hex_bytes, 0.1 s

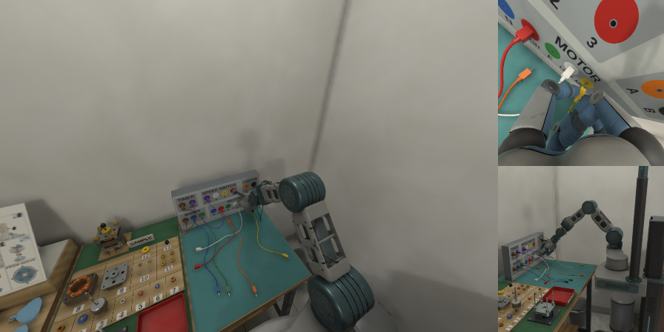R -26 676 714, -29 74 61, 90 0 43, 7, tips 0 -16 156, -23 0 94, 0 10 157, 17 0 122. Base. Camera 762, 0 51 86, 100 0 0

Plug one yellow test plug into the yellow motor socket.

7FC80A7EE800800800FFF800800800800800800800800800800800800800800800
